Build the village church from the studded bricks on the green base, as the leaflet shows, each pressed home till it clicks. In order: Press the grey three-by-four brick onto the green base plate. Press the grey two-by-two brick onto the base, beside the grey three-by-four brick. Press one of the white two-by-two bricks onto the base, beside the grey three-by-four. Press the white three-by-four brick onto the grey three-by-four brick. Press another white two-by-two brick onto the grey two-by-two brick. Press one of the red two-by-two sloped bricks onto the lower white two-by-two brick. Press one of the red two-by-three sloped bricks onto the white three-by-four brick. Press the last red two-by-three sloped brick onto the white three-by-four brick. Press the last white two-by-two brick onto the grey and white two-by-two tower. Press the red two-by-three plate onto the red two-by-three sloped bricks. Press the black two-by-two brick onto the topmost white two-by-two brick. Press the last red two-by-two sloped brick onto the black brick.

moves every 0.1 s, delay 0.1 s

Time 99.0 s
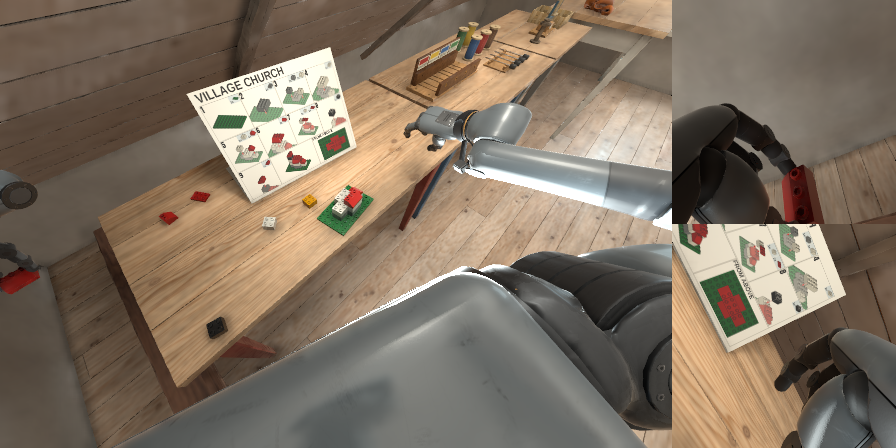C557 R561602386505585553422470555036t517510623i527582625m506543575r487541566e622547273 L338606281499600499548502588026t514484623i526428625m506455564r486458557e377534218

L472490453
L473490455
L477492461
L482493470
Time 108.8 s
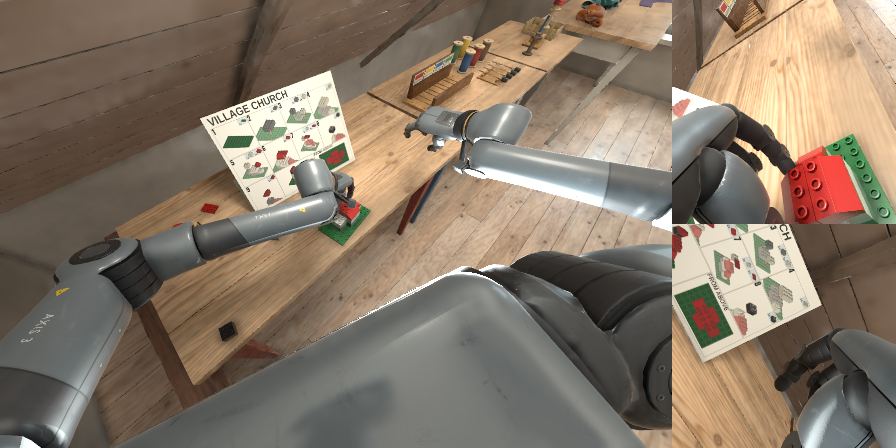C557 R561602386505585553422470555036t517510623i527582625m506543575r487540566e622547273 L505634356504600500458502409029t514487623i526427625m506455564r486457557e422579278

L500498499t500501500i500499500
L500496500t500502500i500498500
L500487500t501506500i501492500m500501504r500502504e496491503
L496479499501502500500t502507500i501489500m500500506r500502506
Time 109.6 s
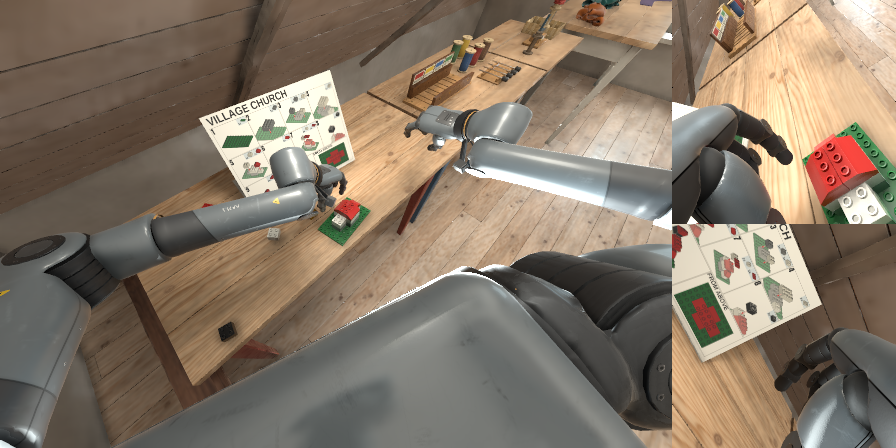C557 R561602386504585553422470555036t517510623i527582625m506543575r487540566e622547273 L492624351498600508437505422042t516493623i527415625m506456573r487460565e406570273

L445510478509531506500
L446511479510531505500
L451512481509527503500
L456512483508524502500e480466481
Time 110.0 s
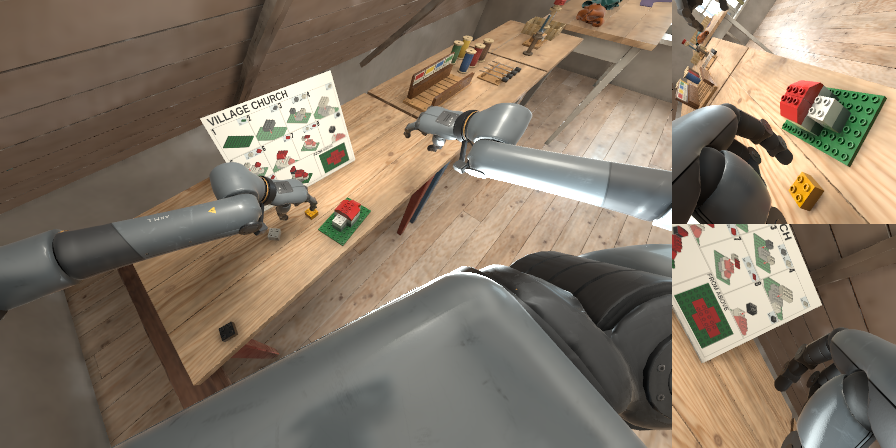C557 R561602386505585553422470555036t517510623i527582625m506543575r487541566e622547273 L469629342498597524410508458041t517493623i527415625m506456575r487460566e389559259

L460515485507521501500
L465518488506517501500
L474520490504513500500
L486517494502508500500
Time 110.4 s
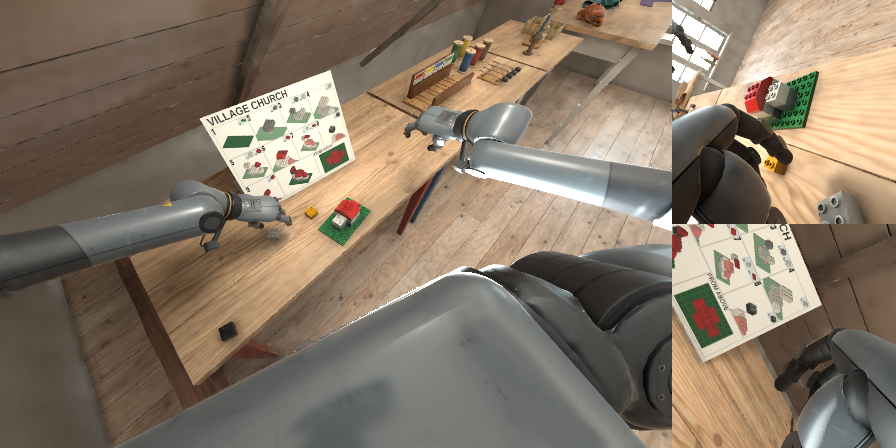C557 R561602386505585553422470555036t517510623i527582625m506543575r487540566e622547273 L454636337504594533402510483041t517493623i527415625m506456575r487460566e384554252

L496513498501504500500
hold
hold
hold
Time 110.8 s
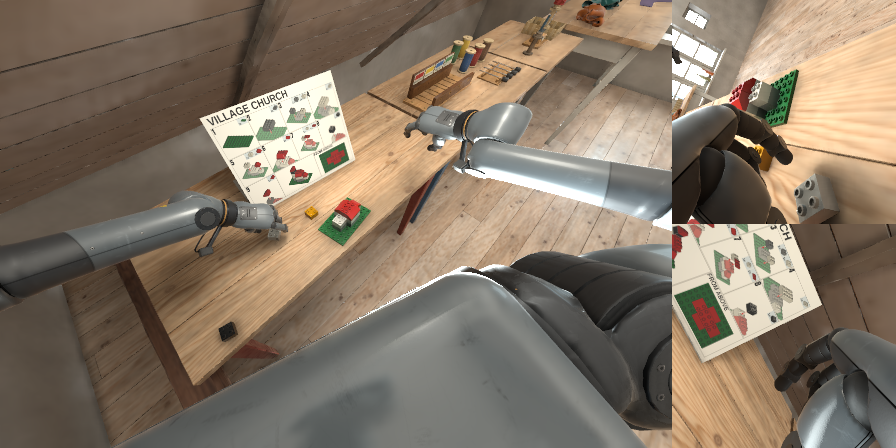C557 R561602386505585553422470555036t517510623i527582625m506543575r487541566e622547273 L453639337505594534401510487041t517493623i527415625m506456575r487460566e384557252

hold
L500504500t500496500i499505500
L500508500
L501510500t500496500i499505500
L501510500t500497500i499505500
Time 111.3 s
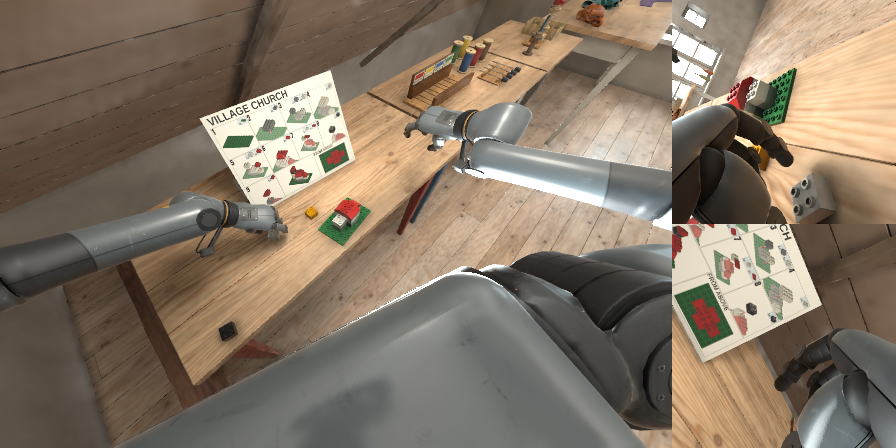C557 R561602386505585553422470555036t517510623i527582625m506543575r487540566e622547273 L453642337505594534401510487035t517490623i527419625m506456575r487460566e385559252

L500508500t500497500i499505500
L499506500t500497500i500505500
L500503500t500497500i500505500
Lt500496500i500505500
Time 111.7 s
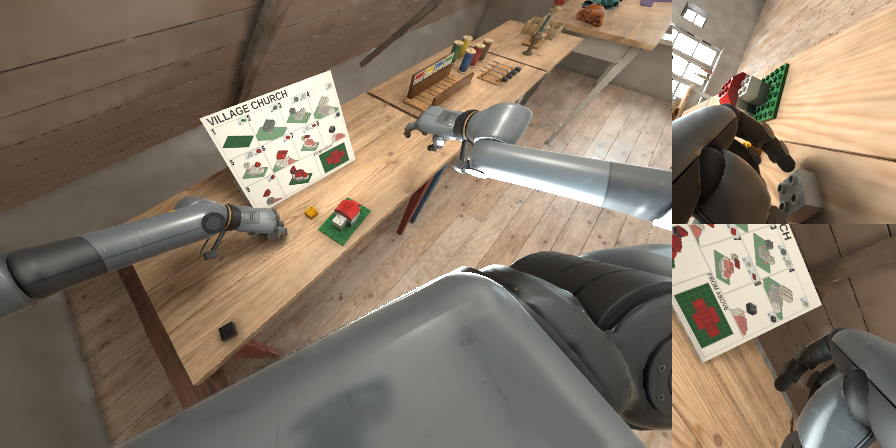C557 R561602386505585553422470555036t517510623i527582625m506543575r487541566e622547273 L453645337505594534401510487029t517486623i526425625m506456575r487460566e386561253

Lt500496500i500505500
Lt500496500i500505500
Lt500496500i500505500
Lt500496500i500505500
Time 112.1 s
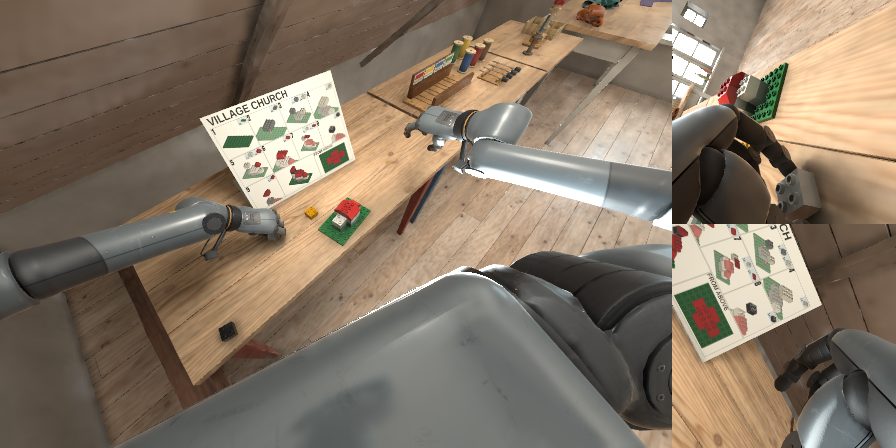C557 R561602386505585553422470555036t517510623i527582625m506543575r487540566e622547273 L454645337505594534401510487022t517482623i525431625m506456575r487460566e386561253

Lt500496500i500505500
Lt500496500i500505500
Lt500496499i499505498
Lt501486497i499514495m500500497r500499498
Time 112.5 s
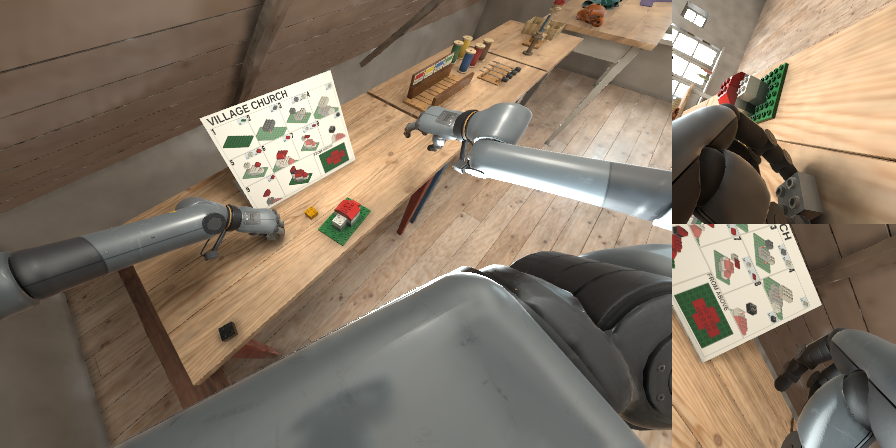C557 R561602386505585553422470555036t517510623i527582625m506543575r487540566e622547273 L454645337505594534401510487017t517479624i525435625m506456575r487460566e386561253

Lt502476494i498522491r500500497
Lt503474493i498523490m500500497r500500497
L500499500t504474493i498524490m500500497r500500497
L502491500500501500500t506474493m500500497r500500497e499492501
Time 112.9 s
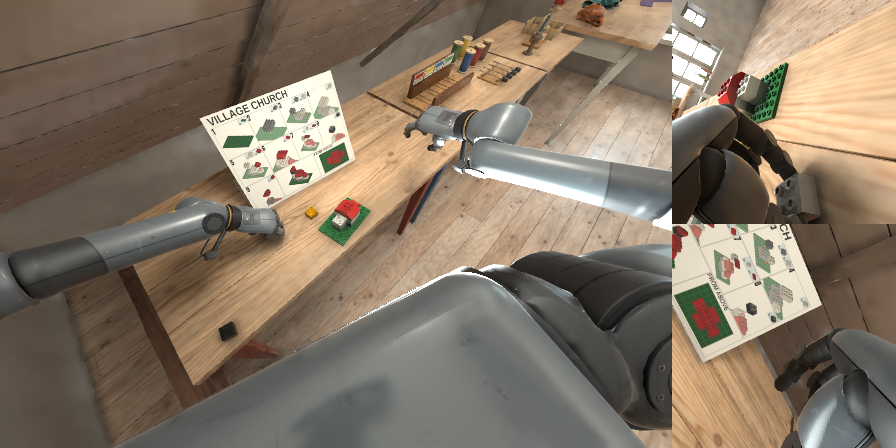C557 R561602386505585553422470555036t517510623i527582625m506543575r487541566e622547273 L454645337505594534401510487014t514477623i525437624m506456571r487460563e386561253

L506482500500503499500m500500497r500500497
L518478502501507496500i498524490m500500497r500500497
L532477504501511493500
L543479506500515493500t507474493m500500497r500499498
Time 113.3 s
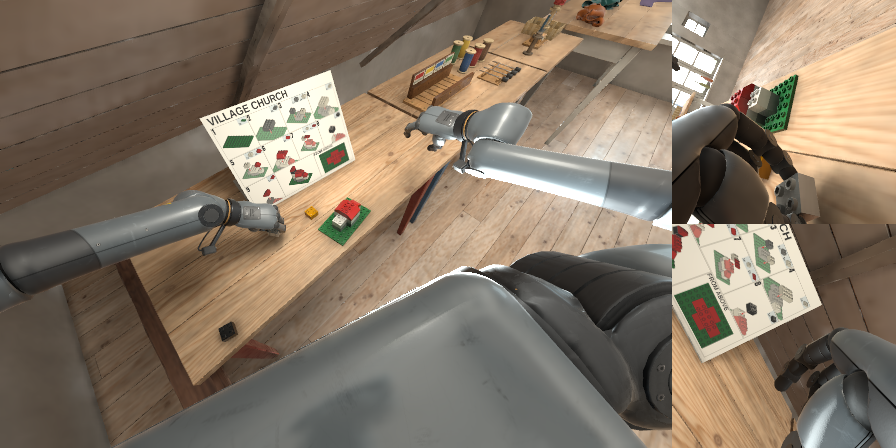C557 R561602386505585553422470555036t517510623i527582625m506543575r487540566e622547273 L460637337511593534401514494014t514477623i525437624m506456567r487460559e387560255

L548482507499517494500e522513527
L551485507500518498500e527507532
L552486507501517502500m500499498r500499499e531502534
L552489506501515505500e535496535
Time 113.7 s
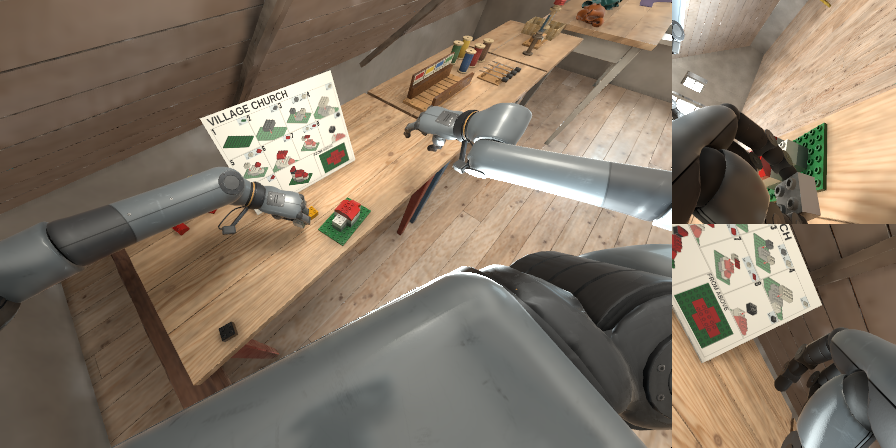C557 R561602386505585553422470555036t517510623i527582625m506543575r487541566e622547273 L481630340525592529404520520014t515477623i525437625m506456565r487459558e398564268

L550492506502513507500e538489535
L540500504502510507500e534492527
L528508503502506505500
L514512501501503503500
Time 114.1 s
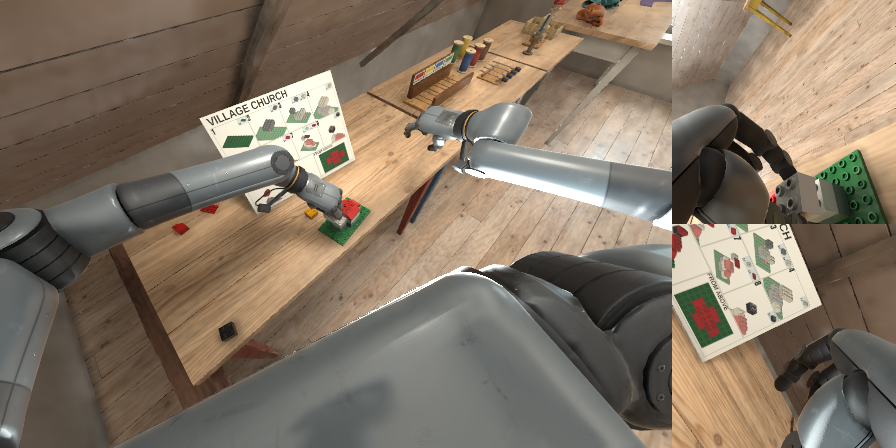C557 R561602386505585553422470555036t517510623i527582625m506543575r487540566e622547273 L501628342521594527408510537015t515477623i525437625m506455564r487458557e412562280

L503511500
L499506500501500500500
hold
Lt507474492r500499499
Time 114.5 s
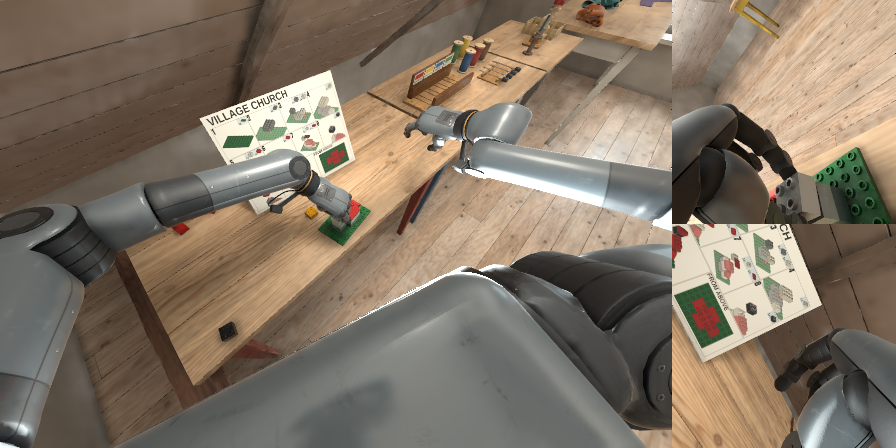C557 R561602386505585553422470555036t517510623i527582625m506543575r487540566e622547273 L503632343520594527408508539015t515477623i525437625m506455564r487458557e414563280

hold
L500500500
L501501502499497499500
L503502504498495498500
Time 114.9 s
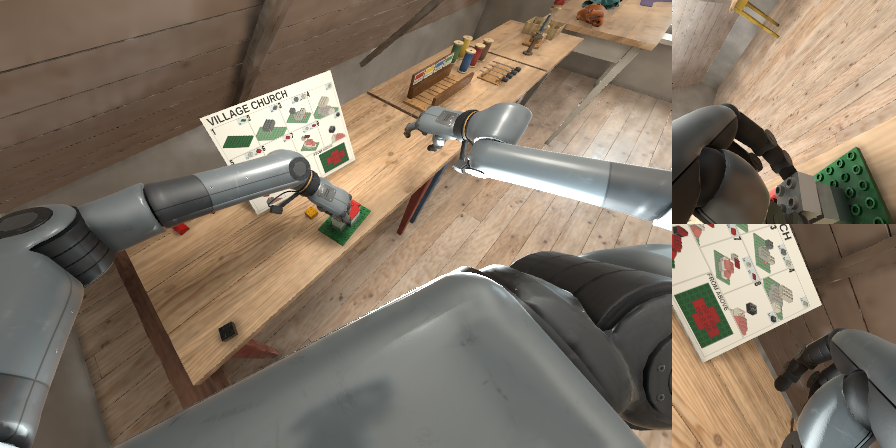C557 R561602386505585553422470555036t517510623i527582625m506543575r487540566e622547273 L503632343520594527408508538015t516477623i525436625m506455564r486457556e414563280

L502502503
L501501501500499499500
L500502500
hold
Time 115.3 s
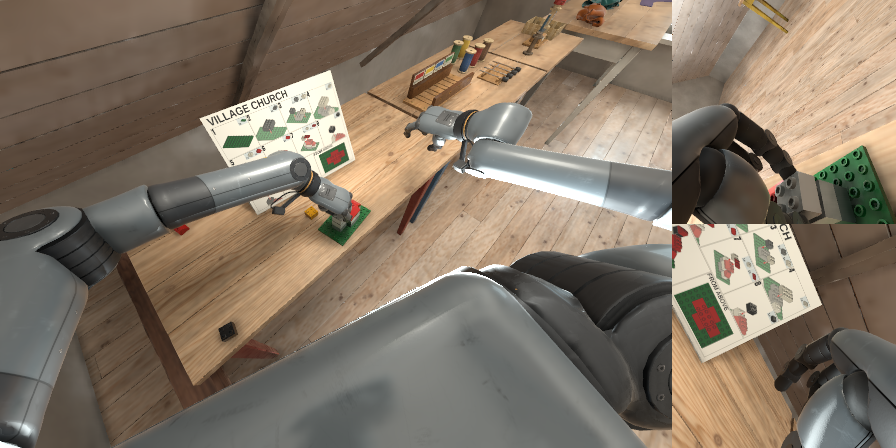C557 R561602386505585553422470555036t517510623i527582625m506543575r487541566e622547273 L504633344521594527407511534015t516477623i525436625m506455564r486457556e415565280

L499502500
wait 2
L500500501
L499499501499501500500
L499499501500502500500
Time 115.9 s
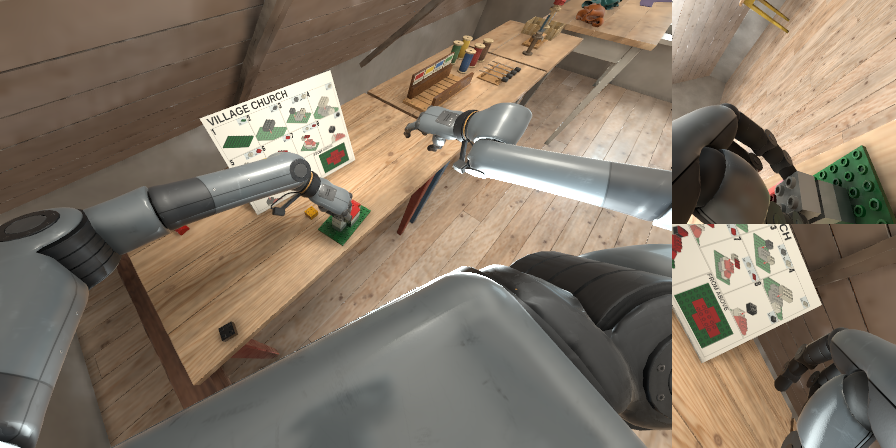C557 R561602386505585553422470555036t517510623i527582625m506543575r487541566e622547273 L504633344521594527407511534015t516477623i525436625m506455564r486457556e415565281

L500500500500502500500
L500501500
L500502500
hold
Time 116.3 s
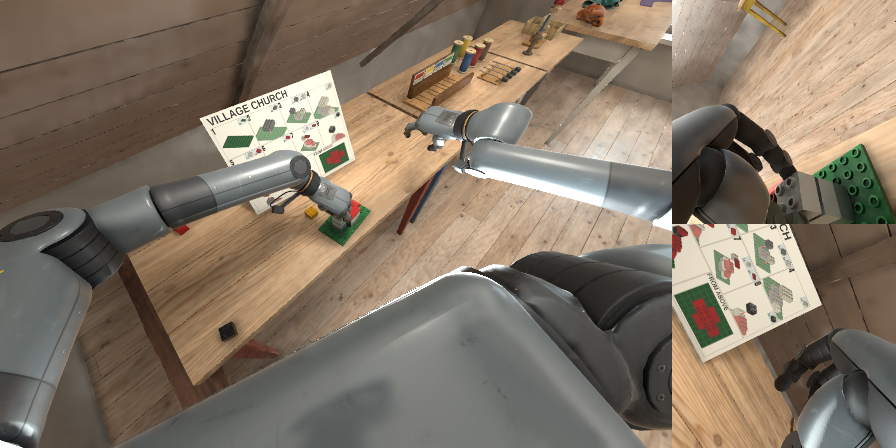C557 R561602386505585553422470555036t517510623i527582625m506543575r487541566e622547273 L504633344521594526407511536015t516477623i525436625m506455564r486457556e416565281

hold
L500503500t508470490i498530486
L500505500501501500500t508465487i497534483
L500507500t508464486i497535482
L500510500
L500511500
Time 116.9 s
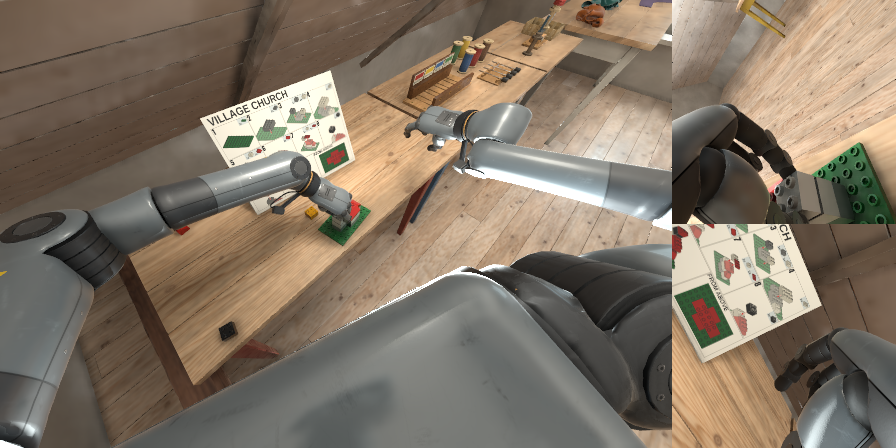C557 R561602386505585553422470555036t517510623i527582625m506543575r487540566e622547274 L504634345521594527408510537014t516476623i525436625m506455564r486457556e416566281

L500510500
hold
Lt505465487
hold
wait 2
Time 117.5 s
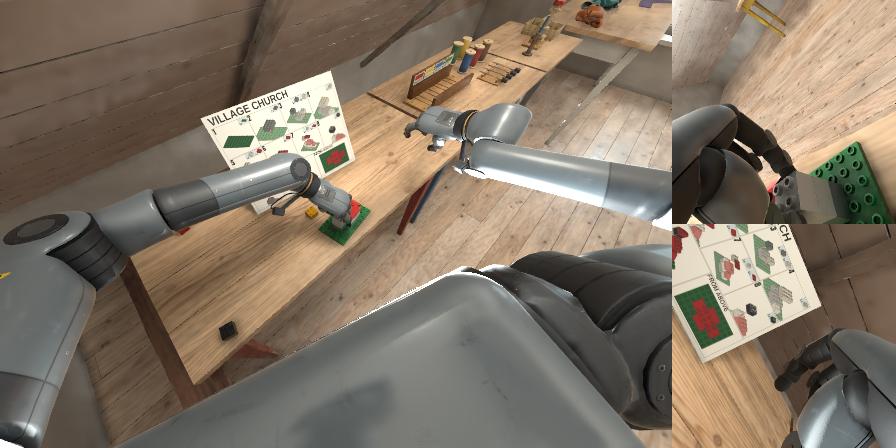C557 R561602386505585553422470555036t517510623i527582625m506543575r487541566e622547274 L504634345522594527408511537014t514476623i525436625m506455564r486457556e416567281

L501507500t503482495i498519493
L501504500t501500500i500501500
L501502501t500501500i500499500
L500500501t500501500i500498500
L500498500t500501500i500498500
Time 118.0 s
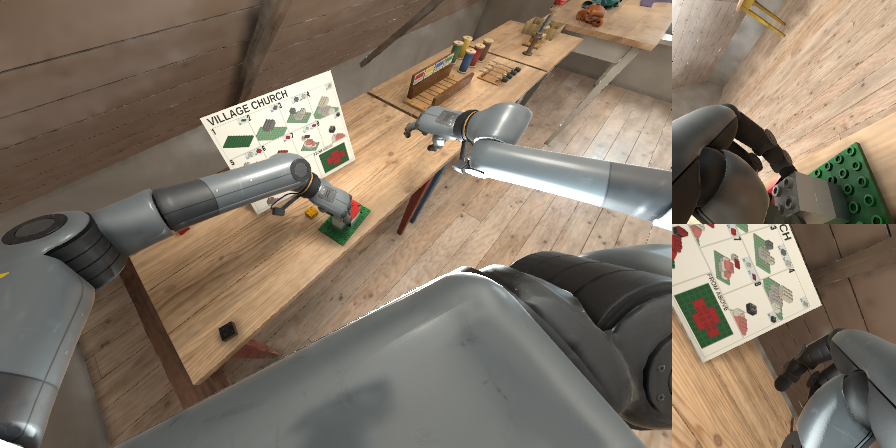C557 R561602386505585553422470555036t517510623i527582625m506543575r487541566e622547273 L504634344521594527408510537017t514478623i525434625m506455564r486457556e416566280

L500496500t500502500i500498500
L500492500t502507500i501491500m500501504r500502504
L500488500t502507500i501490500m500501507r500503506e497490501
L500484500t502504500m500501507r500502507
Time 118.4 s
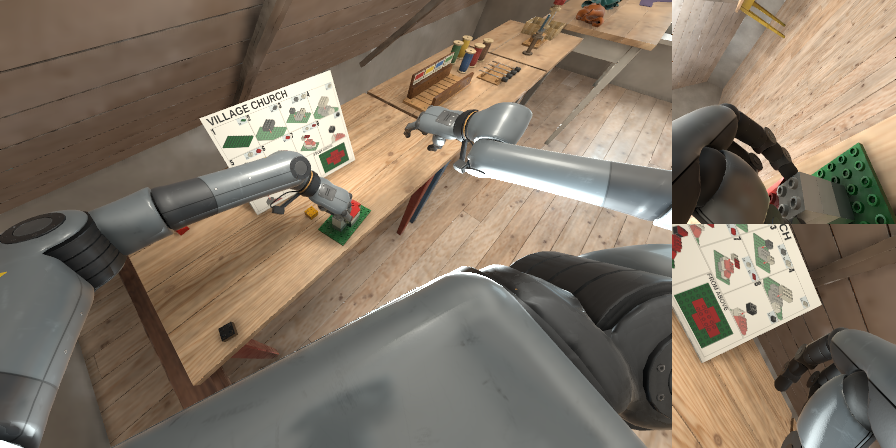C557 R561602386505585553422470555036t517510623i527582625m506543575r487540566e622547273 L504632344521594527408510537024t515483623i526428625m506456566r487458558e415564281

L500483500m500500506r500501506
L500488499m500500504r500500504
L500496499m500500503r500500503
hold
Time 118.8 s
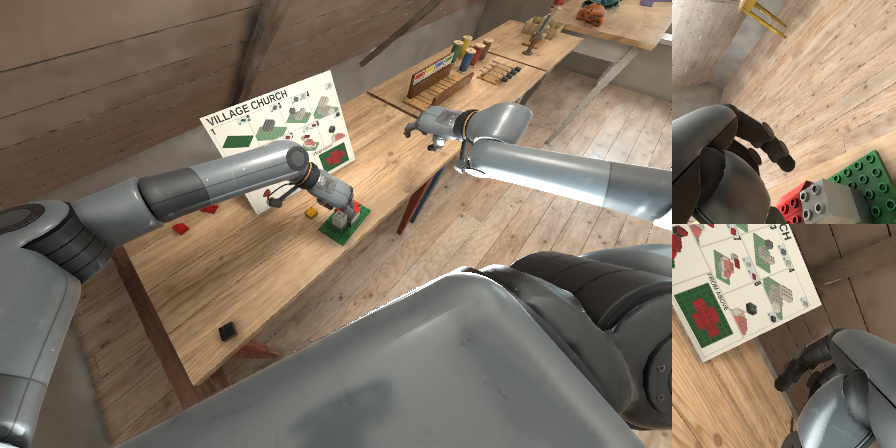C557 R561602386505585553422470555036t517510623i527582625m506543575r487541566e622547273 L504626344521594527408510537029t516485623i526423625m506457573r487460565e414562281

hold
Lt501500501
Lt500503501i500496501
Lt500511502i501487502
Lt500520500i502481500
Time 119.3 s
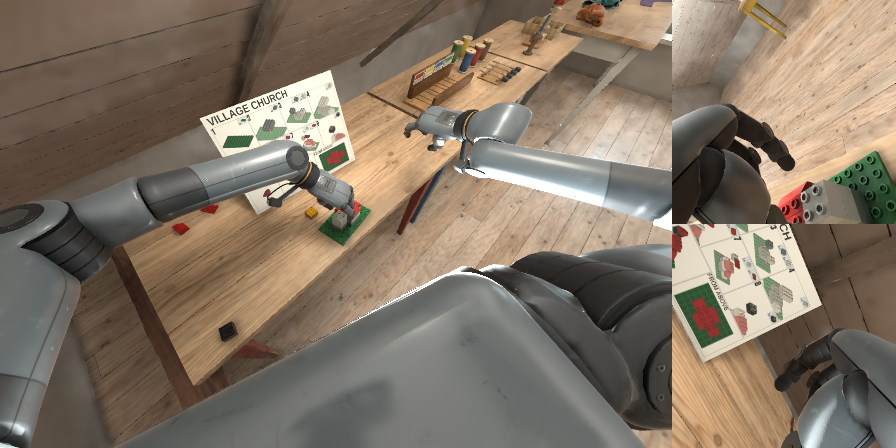C557 R561602386505585553422470555036t517510623i527582625m506543575r487540566e622547273 L504626344521594527408510537036t516489624i527417626m506457574r487460567e414562281

Lt501523498i502479498
Lt501517497i502484497
hold
Lt500503499
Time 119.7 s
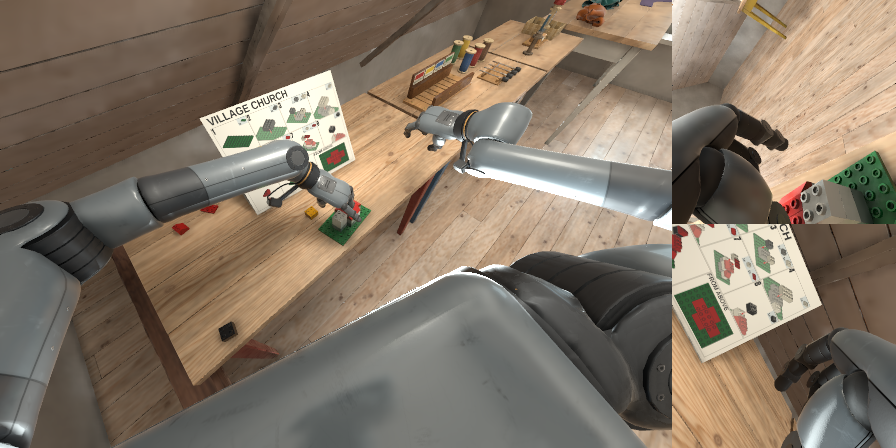C557 R561602386505585553422470555036t517510623i527582625m506543575r487541566e622547273 L504626344521594527408510537070t517512622i529395624m506457574r487460567e414562281

hold
L498500499500499500500t500498501i500503501
L491500493500497500500t500492502i499508502
L481500487500494500500t500489502i499511501
L468499480501489499500t500487501i499512500e463487477
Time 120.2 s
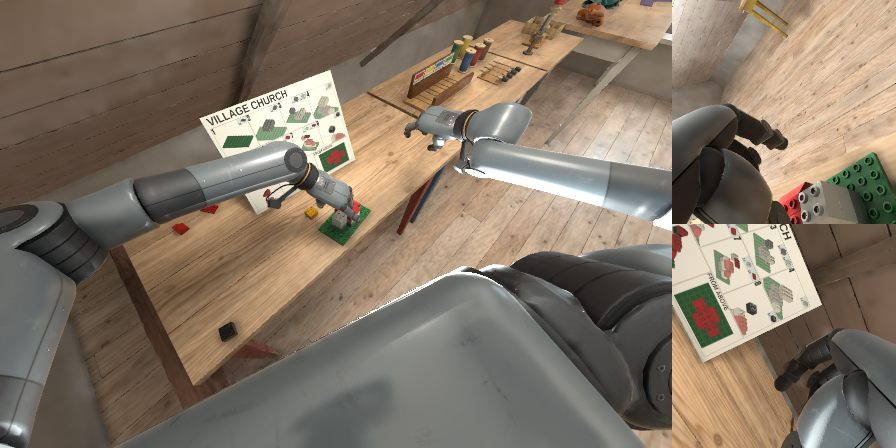C557 R561602386504585553422470555036t517510623i527582625m506543575r487541566e622547273 L501626342520594527407510534064t517509623i528400625m506457574r487460567e408560278

L456499475501485499500i499510496e455479468
L448500477500481499500i499511490e455478461
L445500482500478499500i500511485e461477459
L444500488500476499500t500499496i500503493
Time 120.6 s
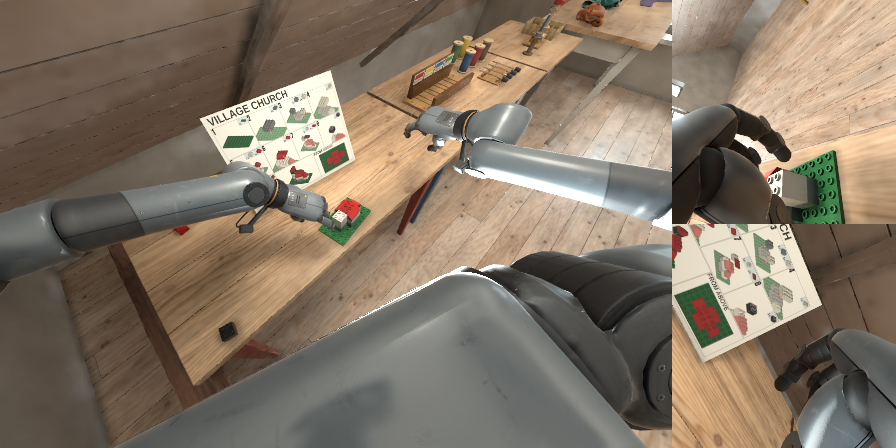C557 R561602386505585553422470555036t517510623i527582625m506543575r487541566e622547273 L481626333514593533401511510043t517496625i527417618m506457574r487460567e390551262

L443500493499475499500t500494491i500503494
L443499498498473499500t500489485i500501498
L442500503498472500500t500487495i500507497m500500499r500500499
L442501507497471500500t499504502i500501499m500500501r500500501
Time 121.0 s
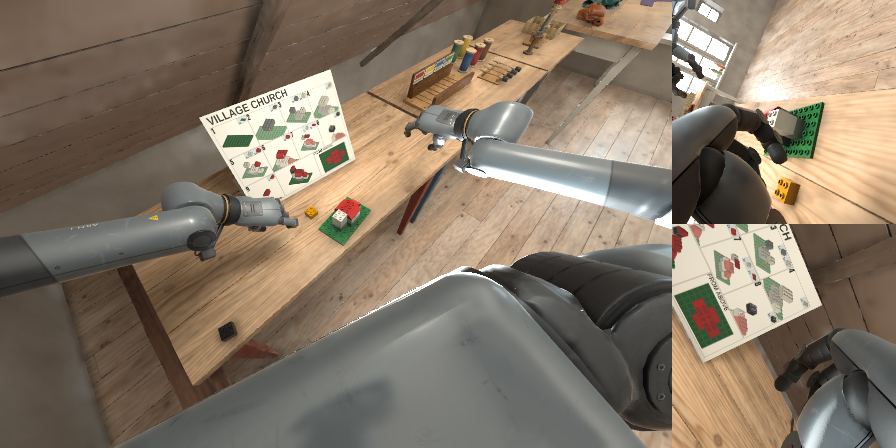C557 R561602386505585553422470555036t517510623i527582625m506543575r487541566e622546273 L456625330502594535405513471032t518487613i527422610m506457574r487460567e380547243

L442501510496470499500t500501497i500499499r500500501
L443500515495470498500t500500493r500500501
L444500519494470498500
L446500525493471497500r500500499
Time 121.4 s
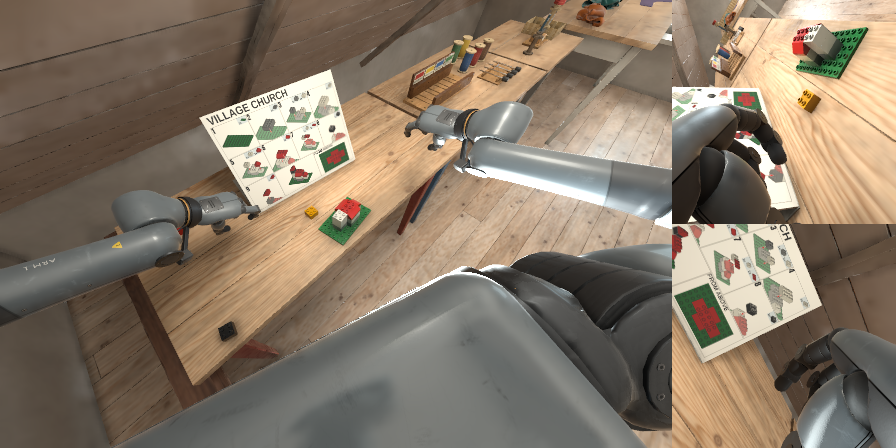C557 R561602386505585553422470555036t517510623i527582625m506543575r487540566e622546273 L430625335490596526428511432030t517486610i527422609m506457575r487460567e377552233

L448500530493471495500t500500499
L452501537493472494500t500500499
L455505541494474494500
L461516540495476494500e513514533
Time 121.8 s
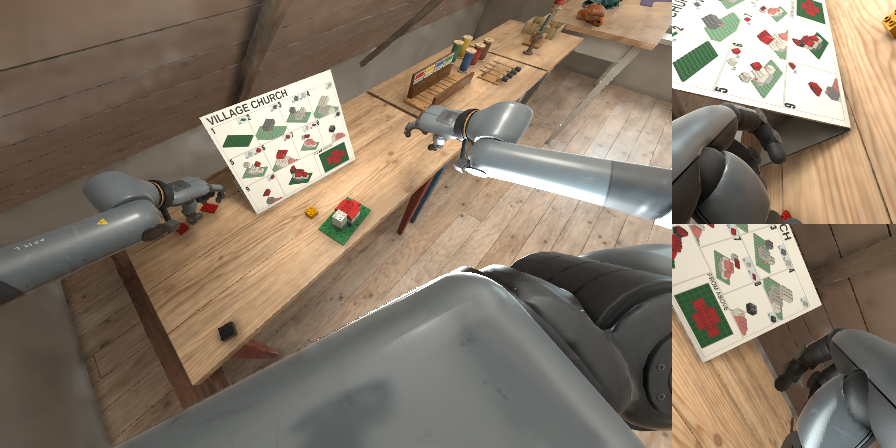C557 R561602386505585553422470555036t517510623i527582625m506543575r487541566e622547273 L407626348491599511464507407030t517485608i527422609m506457575r487460566e379555240

L467527535495478493500e516518532
L479533524497482494500e515521525
L490535512498487496500
L496527505499492498500
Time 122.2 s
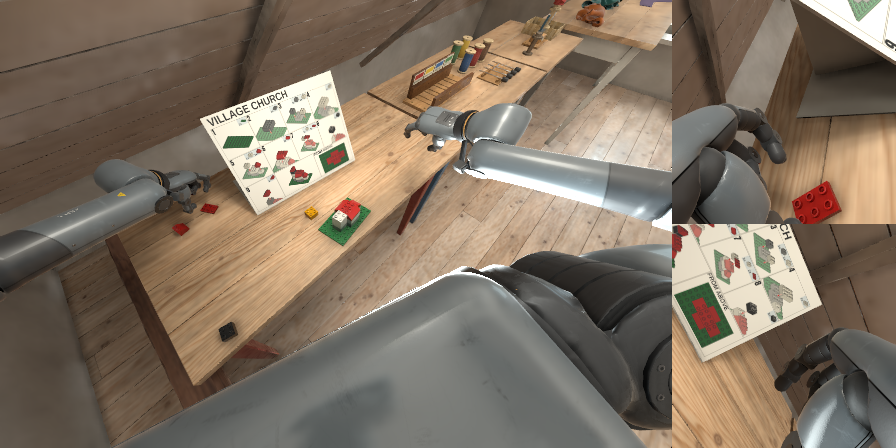C557 R561602386505585553422470555036t517510623i527582625m506543575r487541566e622547273 L395639360499600502494502400030t517485608i527422609m506457575r487460566e385564251

L500516501
L501507500501499500500
L501503500
hold
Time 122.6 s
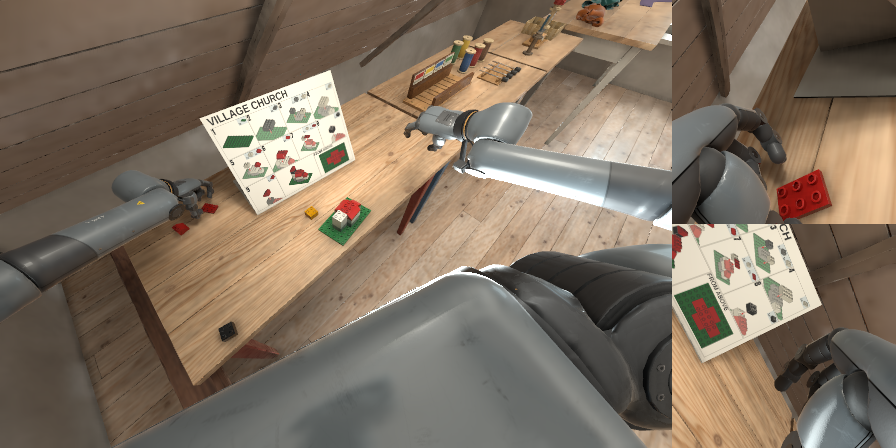C557 R561602386505585553422470555036t517510623i527582625m506543575r487540566e622547273 L394645361501600502500502400030t517485608i527422609m506457575r487460566e387567252

hold
L501503501t500497500i500503500
L501506502t500495500i500505500
L501509502
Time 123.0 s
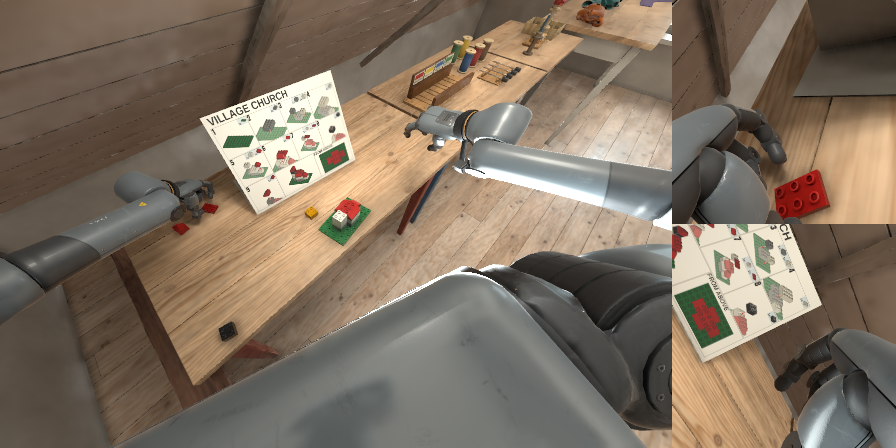C557 R561602386505585553422470555036t517510623i527582625m506543575r487541566e622547273 L394646362501600502500502400026t517483608i527424609m506457575r487460566e387568252

L500509501500499500500t500496500i500505500
L501508500t500497500i500505500
L500505500i500505500
Lt500498500i500505500
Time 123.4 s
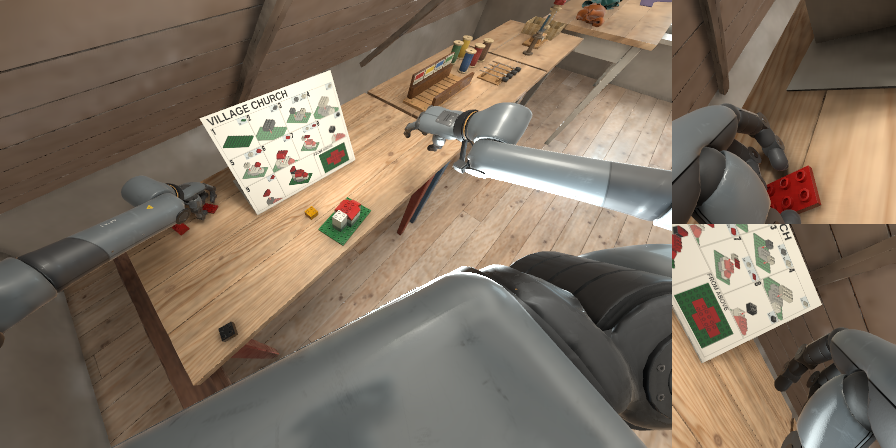C557 R561602386505585553422470555036t517510623i527582625m506543575r487540566e622547273 L394650362501600502500502400019t518479608i526430609m506457575r487460566e388570253

L500501500t500497500i500505500
Lt500497500i500505500
Lt500497500i500505500
Lt500500499i500501499m500500499
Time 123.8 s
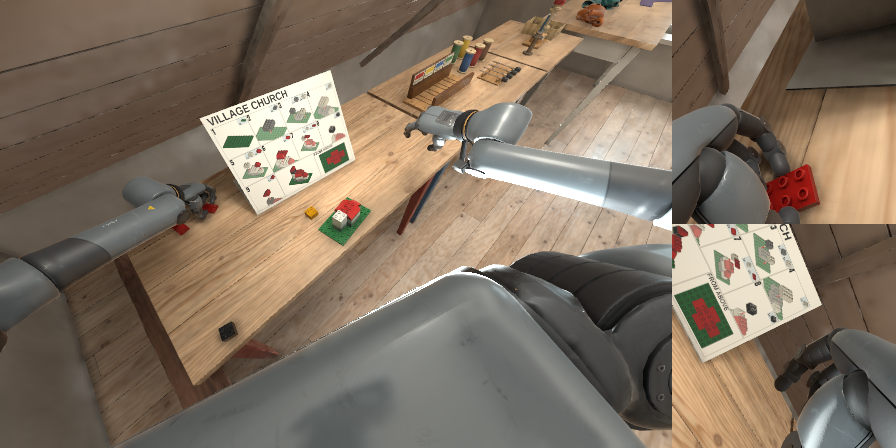C557 R561602386505585553422470555036t517510623i527582625m506543575r487540566e622547273 L394650362501600502500502400015t517477608i526435610m506457575r487460566e388570253

Lt500497498i500503498m500500497r500500498
Lr500500497
Lt500495499i499505498m500500497r500500497
Li499506498m500500497r500500497
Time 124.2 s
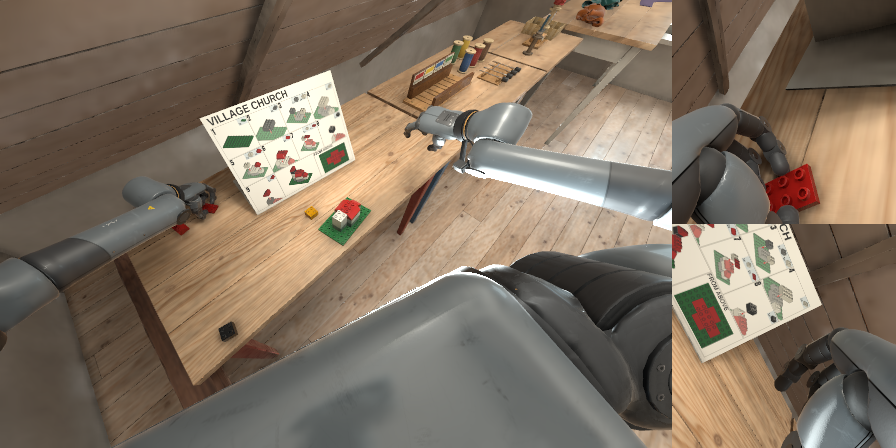C557 R561602386505585553422470555036t517510623i527582625m506543575r487541566e622547273 L394650362501600502500502400014t517476608i526434609m506457572r487460564e388570253

Lt500495498i499507497m500500497r500500497
L500499500500501500500i499508497m500500497r500500497
L500489499500503500500
L502477498501505498500t501495498m500500497r500500497
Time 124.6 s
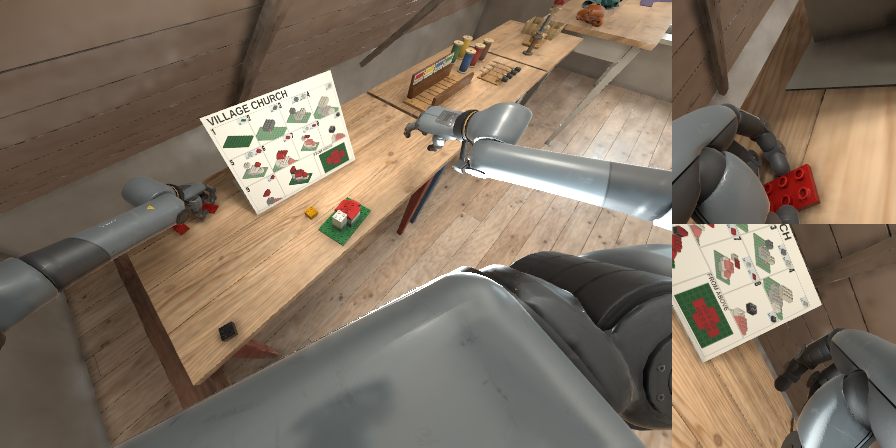C557 R561602386505585553422470555036t517510623i527582625m506543575r487540566e622547273 L395648362501600502498502400014t517476608i526434609m506456568r487460560e388568253

L508463492503511495500
L518457483504518493500m500500497r500499498
L529464472504523491500
L539475465503526489500
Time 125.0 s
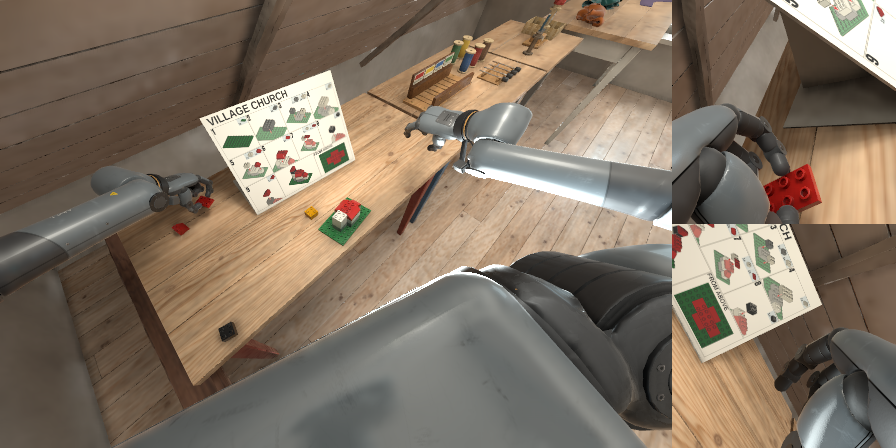C557 R561602386505585553422470555036t517510623i527582625m506543575r487541566e622547273 L402632355511599506475509404014t517476608i526434609m506456565r487459558e381559244

L547486465501528489500m500499498r500499499
L553491470500530489500
L557494480499531491500e506513509
L561496490499532493500e513514525
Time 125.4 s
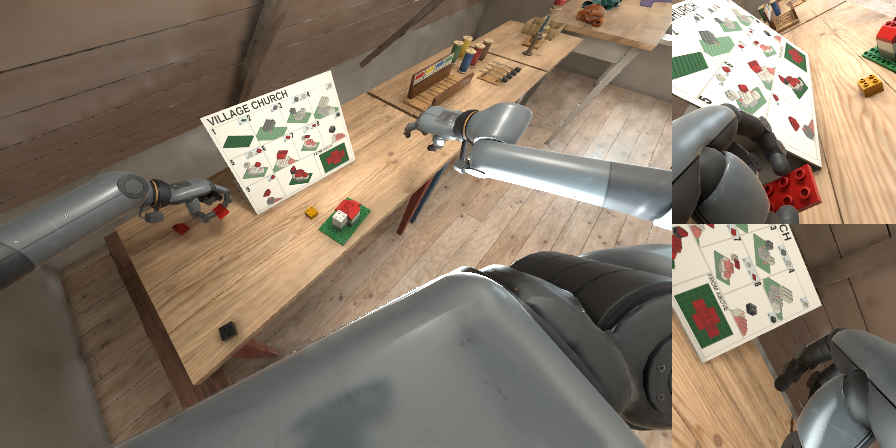C557 R561602386505585553422470555036t517510623i527582625m506543575r487540566e622547273 L425627342526597499438516423014t517476608i526434609m506455563r487458557e381562242

L563498499498532496500
L563499506499532499500
L563498511500532501500
L562498511502530503500e543502553
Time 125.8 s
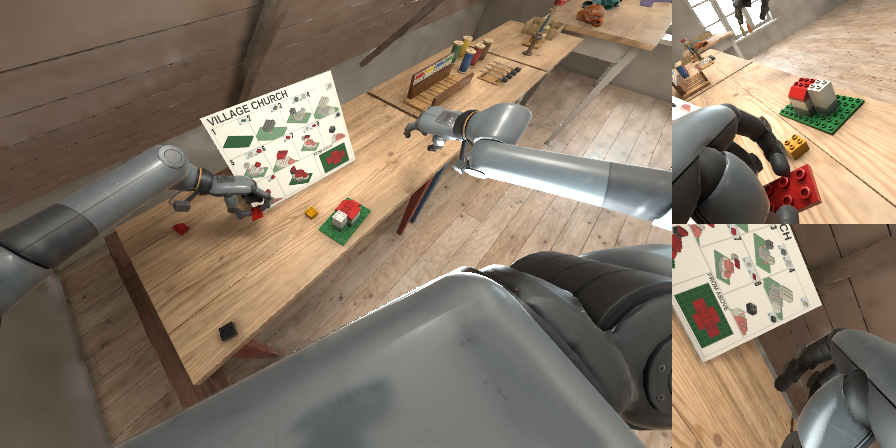C557 R561602386505585553422470555036t517510623i527582625m506543575r487541566e622547273 L453627344524596486410517461014t517476608i526434609m506455563r487458557e393568261

L563497511504529505500
L563495510506528507500
L563495509507526507500
L562494508508525506500e556490530
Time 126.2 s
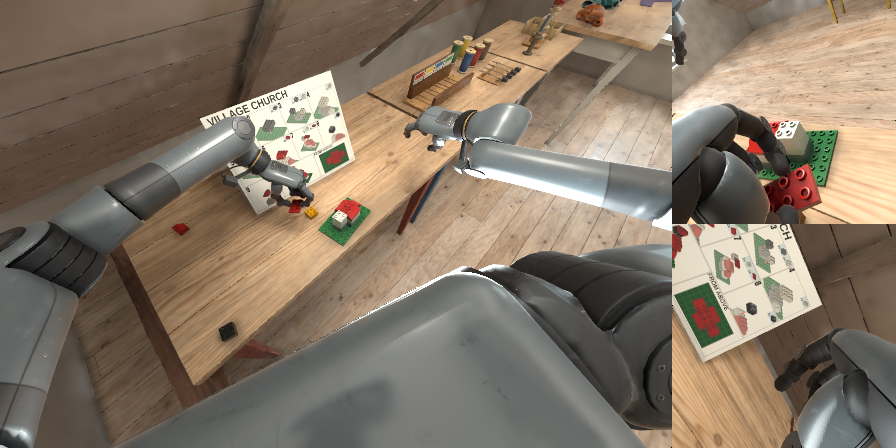C557 R561602386505585553422470555036t517510623i527582625m506543575r487541566e622547273 L480625348509599486401510503014t517476608i526434609m506455563r487458557e416566280

L562496508509523504500e560489526
L560499508509520503500e562492518
L549508506508516503500e558494511
L536515504506512502500e551494505
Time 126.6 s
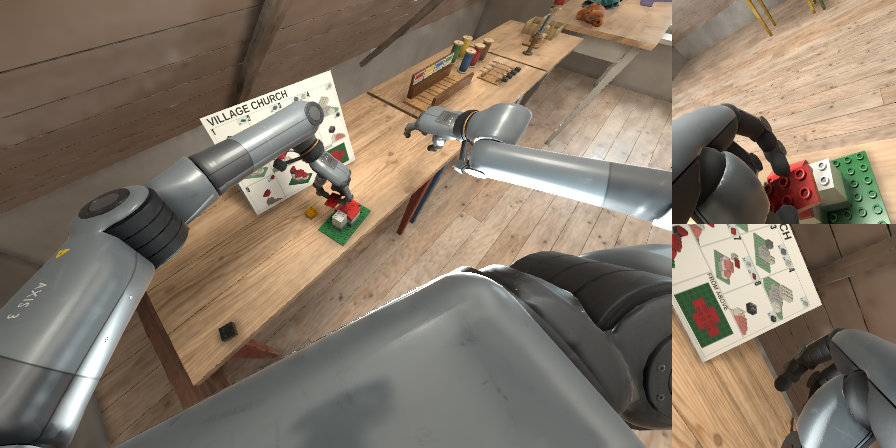C557 R561602386505585553422470555036t517510623i527582625m506543575r487540566e622547273 L505626352500600496406501535014t517476608i526434609m506455563r487458557e442563289

L519517503504506501500e533498501
L505514501502502500500
L499508500
hold
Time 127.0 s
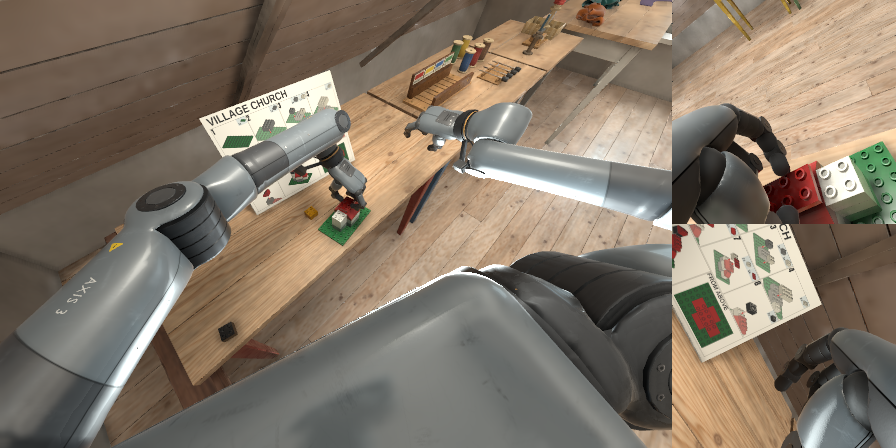C557 R561602386505585553422470555036t517510623i527582625m506543575r487540566e622547273 L510632353499600500408500540014t517476608i526434609m506455563r487458557e452563289

hold
hold
L501500501500502500500
L502500501499503501500
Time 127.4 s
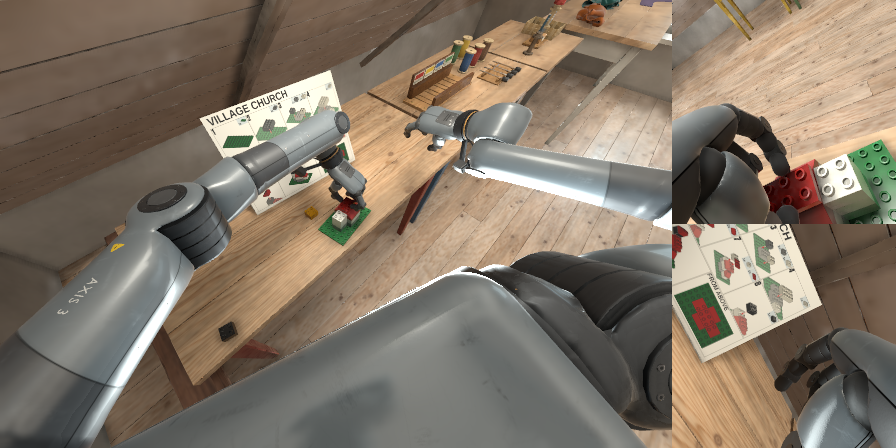C557 R561602386505585553422470555036t517510623i527582625m506543575r487540566e622547273 L510632353500600500409500541014t517476608i526434609m506455563r487458557e454563289

hold
L501501499
L499502500
L499503500
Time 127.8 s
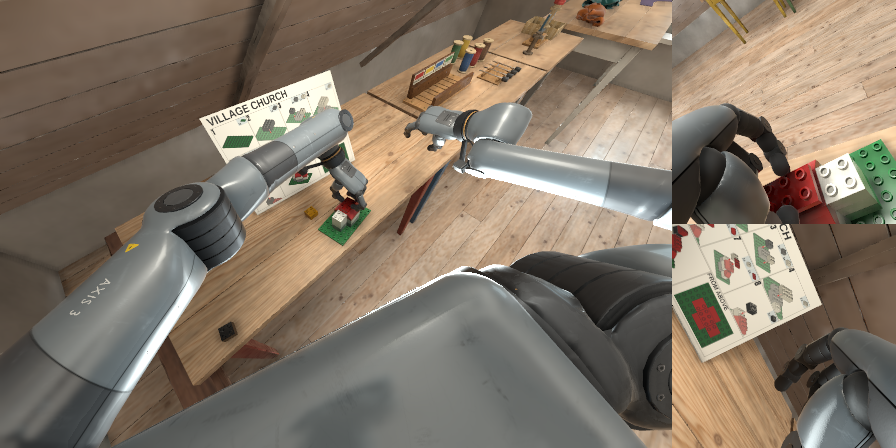C557 R561602386505585553422470555036t517510623i527582625m506543575r487540566e622547273 L510632353499600499410499543014t517476608i526434609m506455563r487458557e458562289

hold
hold
hold
hold
hold
